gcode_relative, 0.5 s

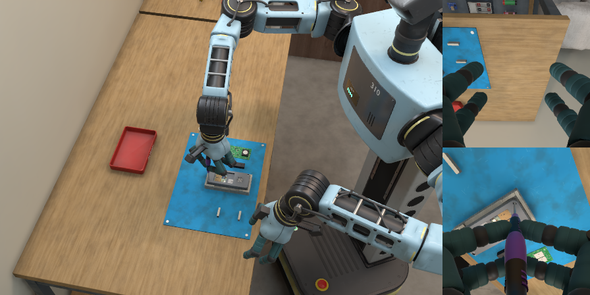R 487 -57 74, 0 -2 -100, 49 -87 2, 3, tips 19 -10 108, 19 9 108, -19 5 106, -19 -5 106. L 474 231 173, 31 -17 -94, 48 88 0, 65, tips 19 41 131, 19 -41 131, -19 -41 131, -19 41 131. Base. Camera 707 680 1135, -19 -59 -79, -95 31 0

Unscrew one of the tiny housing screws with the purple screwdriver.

T1 G91 G1 X18.9 Y-4.8 Z0.1 A-0.3 B0.3 C62.4 S0.0
T2 G91 G1 X0.0 Y0.0 Z0.0 A0.0 B0.0 C0.0 S66.0
